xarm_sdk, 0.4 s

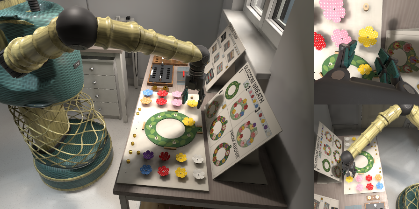R 839 -97 74, -1 0 -100, 97 -23 -1, 61. Camera 856 -939 694, -17 77 -61, 97 22 0
arm.set_servo_cartesian([839.4, -96.8, 74.3, -179.6, 0.2, 76.5])
arm.set_gripper_position(462)

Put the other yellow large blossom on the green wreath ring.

arm.set_servo_cartesian([840.4, -61.7, 65.9, -179.5, 0.0, 82.1])
